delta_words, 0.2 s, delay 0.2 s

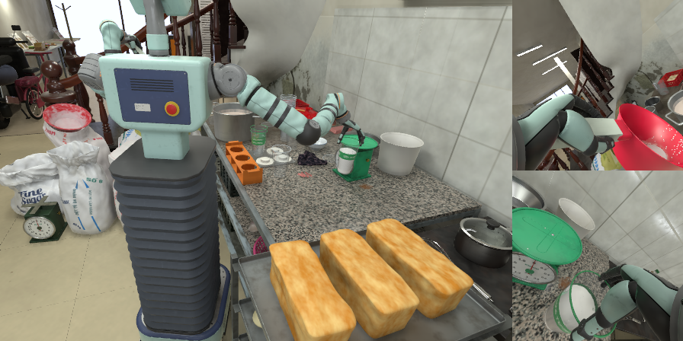R 427 486 1203, -1 100 0, 100 1 -4, 81, tips 12 -8 104, 18 89 104, 3 85 106. L -579 181 1572, 22 86 46, 0 47 -88, 27, tips 13 -18 105, 18 -57 105, 4 -58 105. Base. Camera 731, 1 47 88, 100 -3 0

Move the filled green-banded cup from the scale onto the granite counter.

R left 17 down 66 near 28 cw 5 close 13t501516503i499488503m500493500 L right 0 tipaway 0 close 15t502481495i499513496m500505499 B500500500
